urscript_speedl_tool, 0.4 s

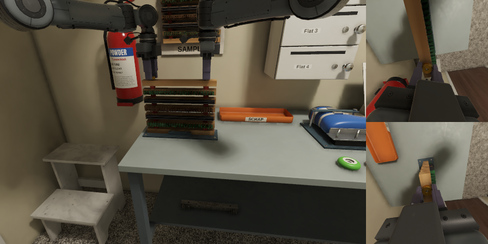R 87 141 742, 0 100 0, -10 0 -100, 26. L -132 140 772, 0 100 0, -49 0 -87, 26. Base. Camera 402, -1 41 91, 100 3 0

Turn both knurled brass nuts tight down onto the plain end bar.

speedl(in_tool([0.002, 0.000, 0.001, 0.00, -0.01, 2.04]), a=5) # right
rq_move(223) # right
speedl(in_tool([-0.001, 0.002, 0.000, 0.01, 0.01, 2.05]), a=5) # left
rq_move(221) # left
set_base([0.000, 0.000, 0.000])
